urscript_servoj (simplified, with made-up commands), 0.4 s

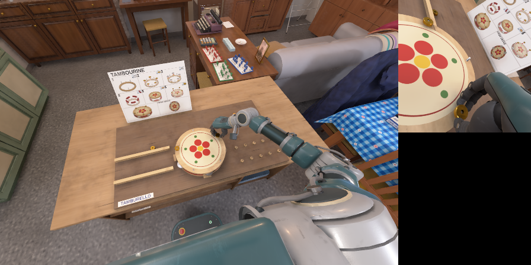R joints 17 50 -34 91 71 -48 -34, 498 -232 79, -1 0 -100, 68 73 -1, 17, tips 15 31 124, 24 63 125, 6 62 125, -10 42 57, -22 42 51. Torso joints 855. Base. Camera 121 -24 762, 52 -14 -84, -27 -96 0
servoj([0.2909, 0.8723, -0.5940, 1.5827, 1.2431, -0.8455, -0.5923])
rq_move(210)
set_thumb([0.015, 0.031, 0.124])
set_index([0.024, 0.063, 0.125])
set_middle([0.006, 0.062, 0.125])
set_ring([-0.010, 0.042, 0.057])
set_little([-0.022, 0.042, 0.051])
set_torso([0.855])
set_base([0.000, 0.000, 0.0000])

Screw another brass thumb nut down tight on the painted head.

servoj([0.0358, 0.5698, -0.2798, 1.8062, 0.3013, -1.0624, 0.4271])
rq_move(249)
set_thumb([0.018, 0.045, 0.120])
set_index([0.022, 0.053, 0.122])
set_middle([0.006, 0.057, 0.122])
set_ring([-0.010, 0.042, 0.056])
set_little([-0.021, 0.041, 0.052])
